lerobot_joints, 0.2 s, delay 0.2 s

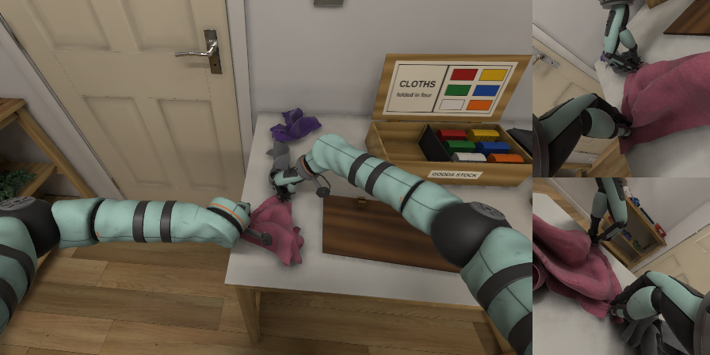R joints 74 22 -63 50 114 -64 -35, 594 4 15, 0 0 -100, 16 99 0, 0, tips 12 34 105, 18 42 105, 2 40 105. L joints 65 45 -76 112 55 -94 117, 488 99 16, 0 0 -100, -100 -2 0, 0, tips 13 -37 105, 19 -45 106, 4 -35 104. Torso joints 220. Base. Head 5 38. Camera 160 8 562, 68 7 -73, 9 -100 -1
{"right_j1.pos": 74.1, "right_j2.pos": 21.8, "right_j3.pos": -62.9, "right_j4.pos": 49.8, "right_j5.pos": 114.5, "right_j6.pos": -63.6, "right_j7.pos": -34.6, "right_grip.pos": 0, "right_thumb_x.pos": 12.2, "right_thumb_y.pos": 34.1, "right_thumb_z.pos": 104.9, "right_index_x.pos": 18.1, "right_index_y.pos": 41.9, "right_index_z.pos": 105.4, "right_middle_x.pos": 1.9, "right_middle_y.pos": 39.9, "right_middle_z.pos": 104.6, "left_j1.pos": 65.3, "left_j2.pos": 45.3, "left_j3.pos": -76.1, "left_j4.pos": 112.1, "left_j5.pos": 55.0, "left_j6.pos": -93.6, "left_j7.pos": 117.4, "left_grip.pos": 0, "left_thumb_x.pos": 12.6, "left_thumb_y.pos": -36.6, "left_thumb_z.pos": 105.2, "left_index_x.pos": 18.6, "left_index_y.pos": -45.0, "left_index_z.pos": 106.3, "left_middle_x.pos": 4.3, "left_middle_y.pos": -35.4, "left_middle_z.pos": 103.7, "t1.pos": 219.6, "forward.pos": 0.0, "left.pos": 0.0, "turn_left.pos": 0.0, "pan.pos": 5.0, "tilt.pos": 38.1}

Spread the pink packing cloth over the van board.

{"right_j1.pos": 75.7, "right_j2.pos": 26.3, "right_j3.pos": -63.0, "right_j4.pos": 57.7, "right_j5.pos": 114.4, "right_j6.pos": -65.4, "right_j7.pos": -28.1, "right_grip.pos": 0, "right_thumb_x.pos": 16.4, "right_thumb_y.pos": 62.8, "right_thumb_z.pos": 90.0, "right_index_x.pos": 15.3, "right_index_y.pos": 21.9, "right_index_z.pos": 95.6, "right_middle_x.pos": 3.8, "right_middle_y.pos": 33.4, "right_middle_z.pos": 100.9, "left_j1.pos": 67.9, "left_j2.pos": 47.8, "left_j3.pos": -73.9, "left_j4.pos": 115.6, "left_j5.pos": 60.1, "left_j6.pos": -95.1, "left_j7.pos": 115.4, "left_grip.pos": 0, "left_thumb_x.pos": 16.1, "left_thumb_y.pos": -66.3, "left_thumb_z.pos": 90.6, "left_index_x.pos": 15.4, "left_index_y.pos": -22.7, "left_index_z.pos": 95.2, "left_middle_x.pos": 4.1, "left_middle_y.pos": -29.6, "left_middle_z.pos": 99.8, "t1.pos": 219.9, "forward.pos": 0.0, "left.pos": 0.1, "turn_left.pos": 0.0, "pan.pos": 5.0, "tilt.pos": 38.0}
